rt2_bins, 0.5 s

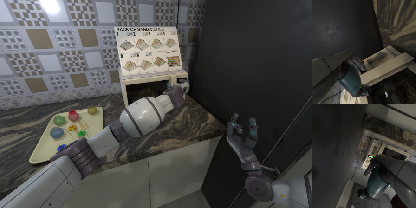R 645 -392 180, 38 -9 92, 87 37 -32, 29, tips 21 23 153, 22 92 155, 8 54 93. L 978 -138 206, 95 31 -9, -32 95 -1, 61, tips 22 -20 153, 30 -96 155, 6 -108 155. Base. Head -1 32. Camera 226 -2 527, 85 -2 -53, -2 -100 0

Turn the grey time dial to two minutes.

0 157 138 126 98 133 108 192 128 128 128 128 128 128 128 128 128 77 175 145 128 133 100 135 128 128 128 128 128 128 128 136 127 128 128 128 128 128
